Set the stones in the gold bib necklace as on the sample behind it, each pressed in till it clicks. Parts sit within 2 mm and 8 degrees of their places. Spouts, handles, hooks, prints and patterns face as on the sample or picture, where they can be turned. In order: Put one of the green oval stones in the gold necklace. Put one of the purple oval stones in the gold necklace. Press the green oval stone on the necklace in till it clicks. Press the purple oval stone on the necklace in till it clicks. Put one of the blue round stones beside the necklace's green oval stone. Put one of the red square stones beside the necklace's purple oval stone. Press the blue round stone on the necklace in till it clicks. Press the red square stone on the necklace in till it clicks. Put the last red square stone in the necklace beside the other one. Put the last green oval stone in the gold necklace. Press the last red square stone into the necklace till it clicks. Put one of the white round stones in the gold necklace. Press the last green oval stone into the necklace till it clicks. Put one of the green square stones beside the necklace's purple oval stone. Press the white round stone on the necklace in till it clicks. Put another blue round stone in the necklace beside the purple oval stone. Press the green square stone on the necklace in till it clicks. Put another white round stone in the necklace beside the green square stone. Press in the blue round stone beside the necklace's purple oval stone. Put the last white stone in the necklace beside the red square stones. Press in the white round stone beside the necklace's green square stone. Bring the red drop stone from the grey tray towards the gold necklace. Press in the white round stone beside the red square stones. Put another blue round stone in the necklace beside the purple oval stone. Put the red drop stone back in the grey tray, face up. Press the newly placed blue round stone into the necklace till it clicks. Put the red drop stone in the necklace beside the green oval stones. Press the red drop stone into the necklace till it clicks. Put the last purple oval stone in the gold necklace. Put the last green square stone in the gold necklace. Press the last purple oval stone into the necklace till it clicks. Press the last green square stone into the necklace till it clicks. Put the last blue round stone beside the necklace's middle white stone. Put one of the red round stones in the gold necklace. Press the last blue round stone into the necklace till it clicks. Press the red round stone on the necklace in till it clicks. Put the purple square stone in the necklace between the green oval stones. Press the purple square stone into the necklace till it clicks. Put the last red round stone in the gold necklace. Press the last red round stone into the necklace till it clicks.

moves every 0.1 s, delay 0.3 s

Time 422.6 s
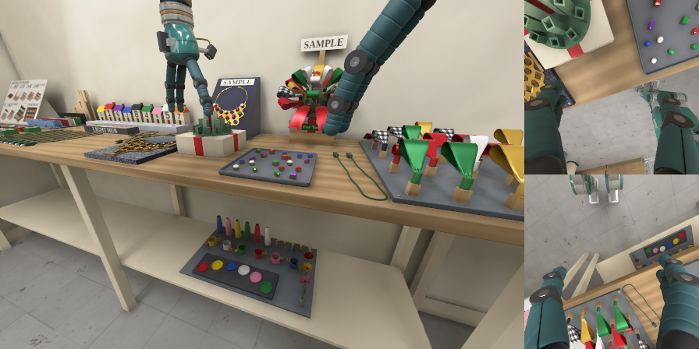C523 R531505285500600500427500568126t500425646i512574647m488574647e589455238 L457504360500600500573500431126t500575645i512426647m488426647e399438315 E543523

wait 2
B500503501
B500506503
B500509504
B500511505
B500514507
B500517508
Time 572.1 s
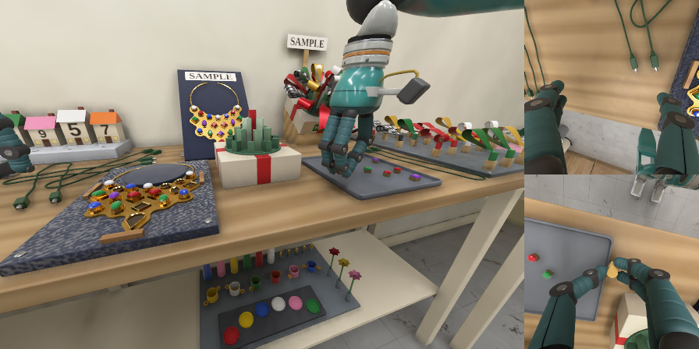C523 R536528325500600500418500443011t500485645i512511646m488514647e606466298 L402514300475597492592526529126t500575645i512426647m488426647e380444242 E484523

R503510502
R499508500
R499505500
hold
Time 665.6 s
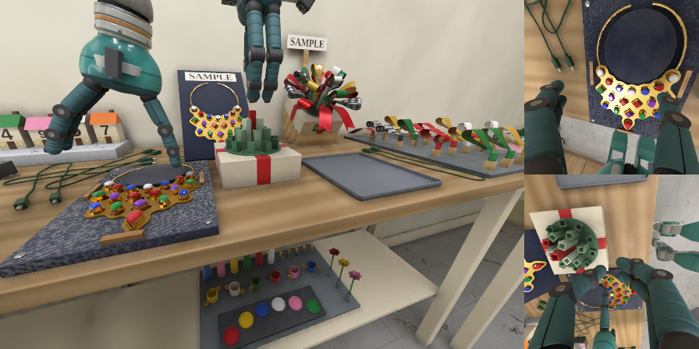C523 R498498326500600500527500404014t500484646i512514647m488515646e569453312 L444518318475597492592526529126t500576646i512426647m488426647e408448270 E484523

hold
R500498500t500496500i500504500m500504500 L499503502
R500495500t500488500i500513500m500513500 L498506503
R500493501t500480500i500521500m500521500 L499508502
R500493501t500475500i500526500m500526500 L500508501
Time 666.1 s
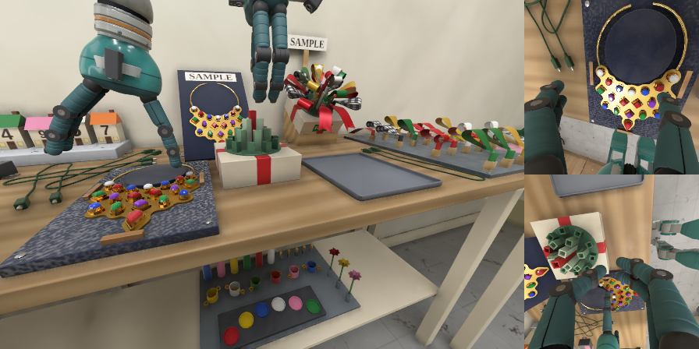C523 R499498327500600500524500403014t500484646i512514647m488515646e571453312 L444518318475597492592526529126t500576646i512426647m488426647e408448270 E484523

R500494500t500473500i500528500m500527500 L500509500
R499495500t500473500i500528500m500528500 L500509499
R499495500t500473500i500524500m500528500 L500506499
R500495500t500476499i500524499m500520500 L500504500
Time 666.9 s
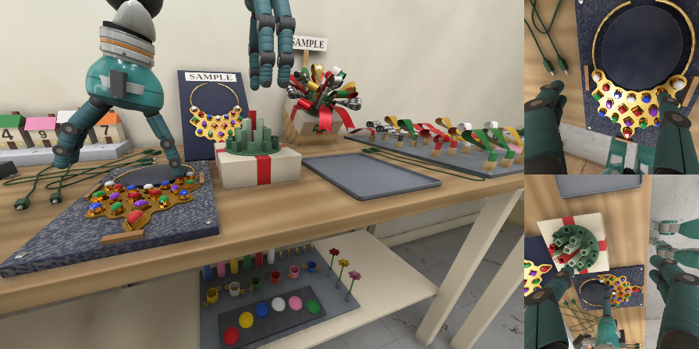C523 R499493327500600500524500403117t500432646i512565647m488566647e571451312 L444523319476597493592525529126t500576646i512426647m488426647e408451270 E484523

hold
hold
Lt500499501
L499504500
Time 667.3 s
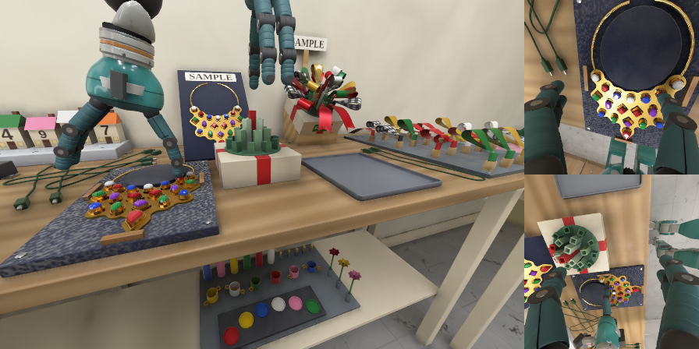C523 R499493327500600500524500403126t500425645i512574646m488574646e571451312 L444523319476597493592525529126t500576644i512426647m488426647e408451270 E484523

L498514499
L497523498
L496523498t500498501
L496520498
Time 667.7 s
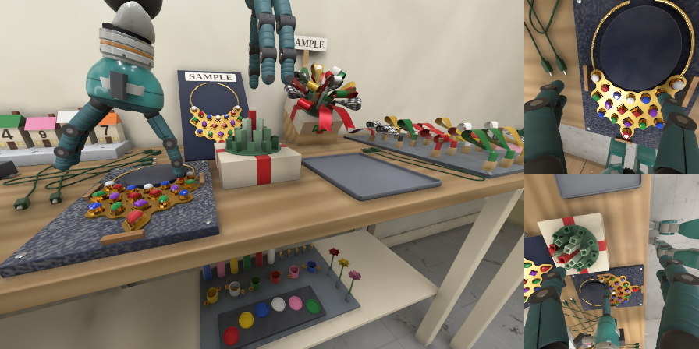C523 R499493327500600500524500403126t500425645i512574646m488574647e571451312 L444524319477597493592524530126t500576645i512426647m488426647e408452270 E484523

L498511499t500498502
L500500499e514494507
L501487499
L502476498
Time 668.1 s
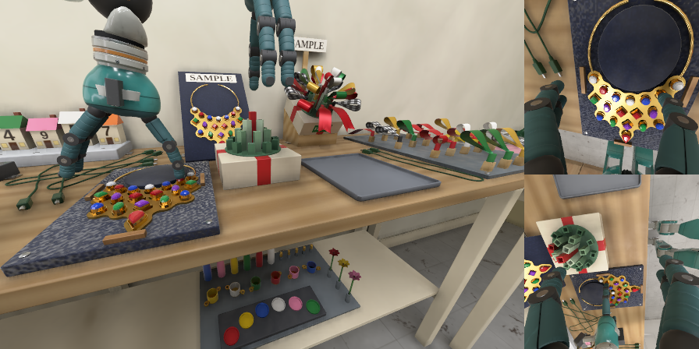C523 R499494327500600500524500403126t500425645i512574646m488574647e571451312 L444525319482598496594519530126t500576644i512426647m488426647e405453269 E484523

L502479499
Lt500501499
hold
hold
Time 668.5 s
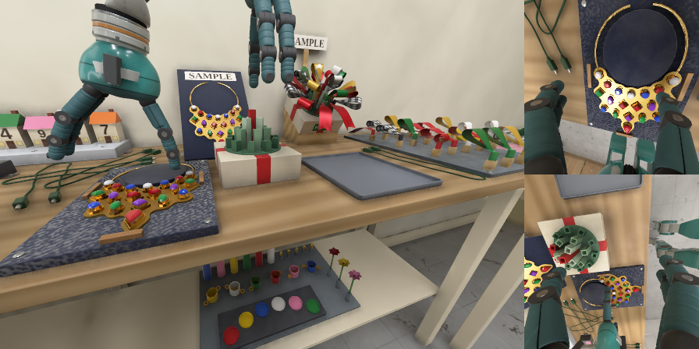C523 R499493327500600500524500403126t500425645i512574646m488574647e571451311 L444519318477597493593524529126t500574646i512426647m488426647e407448269 E484523

hold
hold
L494499498
L487499497
L481499495
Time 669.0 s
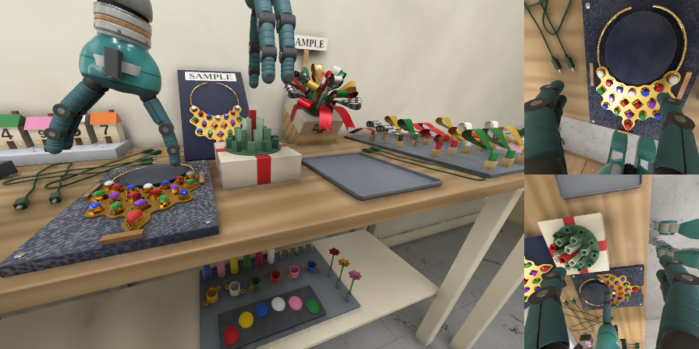C523 R499493327500600500524500403126t500425645i512574646m488574647e571451311 L444518318475597492592526529126t500575645i512426647m488426647e409447269 E484523

L480499494
L484499496
L490499498
hold
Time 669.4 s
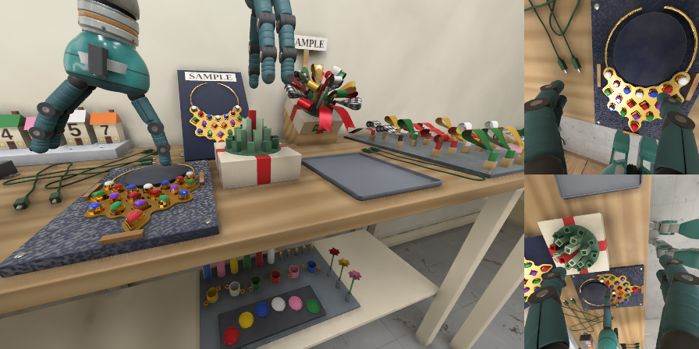C523 R499493327500600500524500403126t500425645i512574646m488574647e571451311 L439517317475597492592526529126t500575645i512426647m488426647e405447267 E484523

L499500500
hold
hold
L496495497500500499500
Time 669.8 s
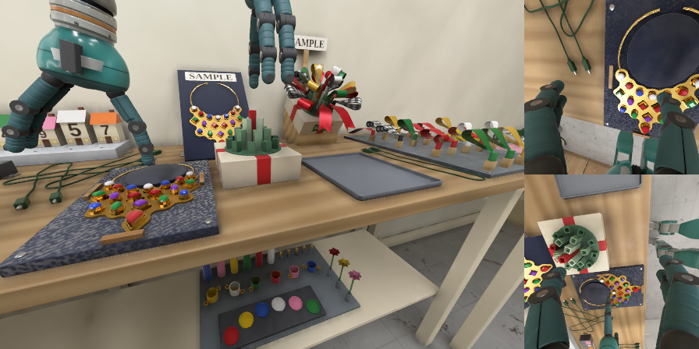C523 R499493327500600500524500403126t500425645i512574646m488574647e571451311 L434516316475597492592526529126t500575645i512426647m488426647e401446265 E484523

L492488494501500498500
L486478490501500497500
L481472486501500496500
L478469485502500495500
L479469485502500495500
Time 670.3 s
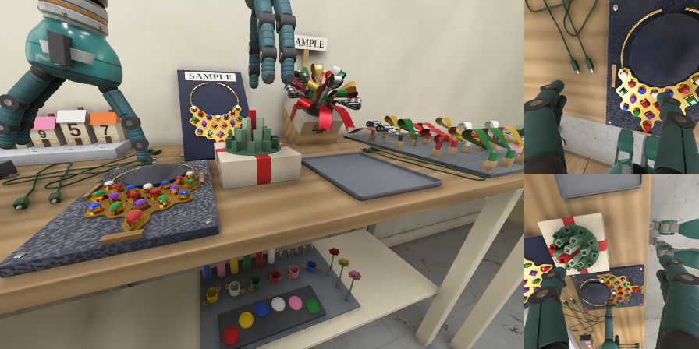C523 R499493327500600500524500403126t500425645i512574646m488574647e571451311 L433514314477597493592524529126t500575645i512426647m488426647e399445263 E484523

L482473487501500496500
L486479490500500497500
L491486494500500497500
L494492496
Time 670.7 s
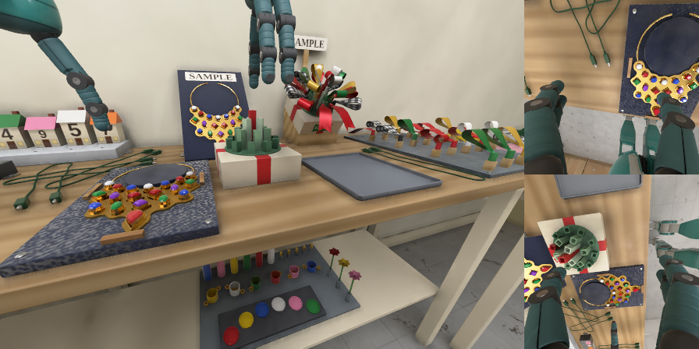C523 R499493327500600500524500403126t500425645i512574646m488574647e571451311 L425503309482598496594518530126t500575645i512426647m488426647e389440252 E484523

L497496498
hold
hold
hold
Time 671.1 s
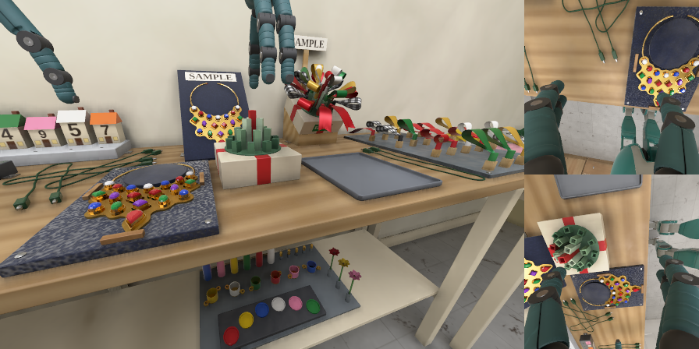C523 R499493327500600500524500403126t500425645i512574646m488574647e571451312 L420494305488599497595513530126t500575645i512426647m488426647e385438246 E484523

hold
hold
hold
hold
